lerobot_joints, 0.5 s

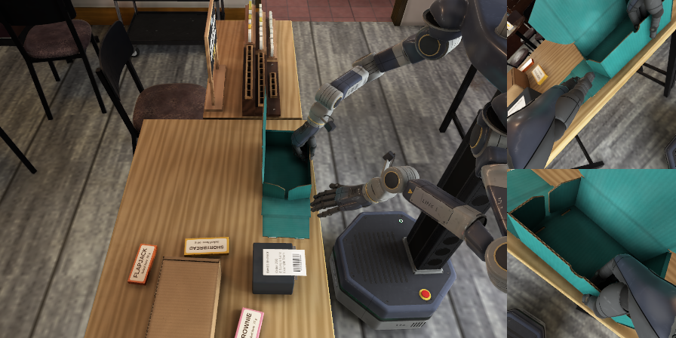R joints 48 43 -88 100 35 -76 46, 444 -90 821, -28 14 -95, 96 12 -26, 0, tips 16 40 124, 21 54 126, 3 51 123, -13 48 121, -28 50 109. L joints 71 79 -117 127 41 -52 55, 366 172 878, -11 -4 -99, -94 32 9, 28, tips 60 -102 74, 26 -142 98, 5 -148 107, -17 -142 100, -39 -120 90. Torso joints 585. Base. Camera 667 824 1843, -2 -65 -76, -100 3 0
{"right_j1.pos": 47.6, "right_j2.pos": 43.2, "right_j3.pos": -87.8, "right_j4.pos": 99.8, "right_j5.pos": 35.5, "right_j6.pos": -76.4, "right_j7.pos": 45.6, "right_grip.pos": 0, "right_thumb_x.pos": 16.1, "right_thumb_y.pos": 40.5, "right_thumb_z.pos": 123.6, "right_index_x.pos": 20.8, "right_index_y.pos": 53.9, "right_index_z.pos": 126.1, "right_middle_x.pos": 3.2, "right_middle_y.pos": 51.5, "right_middle_z.pos": 123.5, "right_ring_x.pos": -12.6, "right_ring_y.pos": 48.0, "right_ring_z.pos": 121.5, "right_little_x.pos": -28.1, "right_little_y.pos": 49.6, "right_little_z.pos": 108.7, "left_j1.pos": 71.3, "left_j2.pos": 78.8, "left_j3.pos": -116.8, "left_j4.pos": 126.7, "left_j5.pos": 40.6, "left_j6.pos": -51.7, "left_j7.pos": 55.1, "left_grip.pos": 29, "left_thumb_x.pos": 60.3, "left_thumb_y.pos": -102.0, "left_thumb_z.pos": 74.4, "left_index_x.pos": 26.3, "left_index_y.pos": -142.4, "left_index_z.pos": 98.3, "left_middle_x.pos": 4.5, "left_middle_y.pos": -147.9, "left_middle_z.pos": 107.2, "left_ring_x.pos": -17.4, "left_ring_y.pos": -142.1, "left_ring_z.pos": 100.0, "left_little_x.pos": -38.7, "left_little_y.pos": -119.6, "left_little_z.pos": 89.5, "t1.pos": 585.5, "forward.pos": 0.0, "left.pos": 0.0, "turn_left.pos": 0.0}

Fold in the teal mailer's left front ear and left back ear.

{"right_j1.pos": 42.1, "right_j2.pos": 47.8, "right_j3.pos": -80.0, "right_j4.pos": 95.5, "right_j5.pos": 46.7, "right_j6.pos": -82.9, "right_j7.pos": 43.9, "right_grip.pos": 0, "right_thumb_x.pos": 21.5, "right_thumb_y.pos": 78.5, "right_thumb_z.pos": 100.8, "right_index_x.pos": 18.7, "right_index_y.pos": 28.8, "right_index_z.pos": 113.4, "right_middle_x.pos": 4.9, "right_middle_y.pos": 44.0, "right_middle_z.pos": 119.7, "right_ring_x.pos": -11.5, "right_ring_y.pos": 43.0, "right_ring_z.pos": 119.0, "right_little_x.pos": -27.9, "right_little_y.pos": 49.5, "right_little_z.pos": 108.7, "left_j1.pos": 76.4, "left_j2.pos": 72.2, "left_j3.pos": -125.5, "left_j4.pos": 125.3, "left_j5.pos": 26.5, "left_j6.pos": -49.2, "left_j7.pos": 55.2, "left_grip.pos": 31, "left_thumb_x.pos": 55.3, "left_thumb_y.pos": -104.0, "left_thumb_z.pos": 74.4, "left_index_x.pos": 26.3, "left_index_y.pos": -143.6, "left_index_z.pos": 96.8, "left_middle_x.pos": 4.5, "left_middle_y.pos": -152.9, "left_middle_z.pos": 102.2, "left_ring_x.pos": -18.1, "left_ring_y.pos": -144.6, "left_ring_z.pos": 97.6, "left_little_x.pos": -40.4, "left_little_y.pos": -123.4, "left_little_z.pos": 84.4, "t1.pos": 585.4, "forward.pos": 0.0, "left.pos": 0.0, "turn_left.pos": 0.0}
